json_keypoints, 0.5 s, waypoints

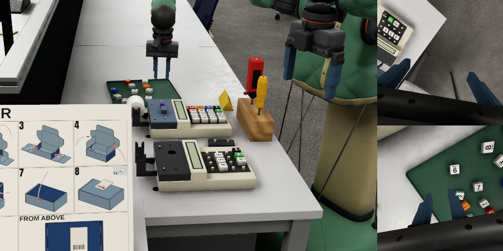R 597 -327 94, 0 0 -100, 84 -54 0, 30. L 715 466 354, 0 0 -100, 0 100 0, 110. Base. Camera 1479 1145 711, -51 -74 -43, -84 55 5
{"right": {"points": [596.3, -327.0, 214.3, 575.5, -313.2, 94.3, 617.7, -339.9, 94.3]}, "left": {"points": [715.5, 465.6, 474.1, 715.3, 530.6, 354.1, 715.3, 400.6, 354.1]}, "base": [0.0, 0.0, 0.000]}

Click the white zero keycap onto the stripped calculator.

{"right": {"points": [579.3, -467.0, 192.5, 558.4, -452.5, 72.6, 599.5, -480.8, 72.4]}, "left": {"points": [715.3, 464.7, 474.4, 715.2, 529.8, 354.5, 715.2, 399.8, 354.3]}}
